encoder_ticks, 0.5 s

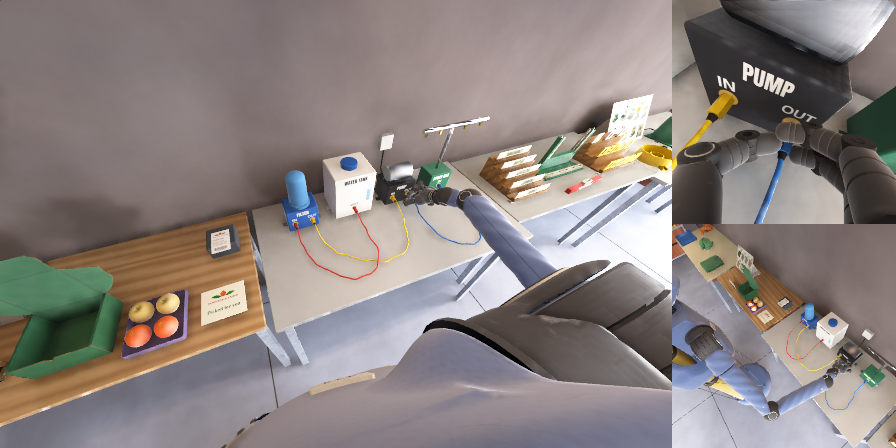R joints 0 48 7 81 -34 -19 121, 801 -756 57, 77 -3 -64, 17 -95 25, 0, tips 0 -14 160, 15 1 157, -15 17 162. Torso joints 877. Base. Head -24 49. Camera 124 -40 890, 60 -26 -76, -41 -91 0
2044,2594,2122,2969,1659,1827,3427,0,0,-14,160,15,1,157,-15,17,162,877,0,0,2048,1776,2606

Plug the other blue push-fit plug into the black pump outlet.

2055,2593,2117,2960,1657,1826,3424,0,0,3,149,15,-4,154,-15,-4,150,877,0,0,2048,1776,2606
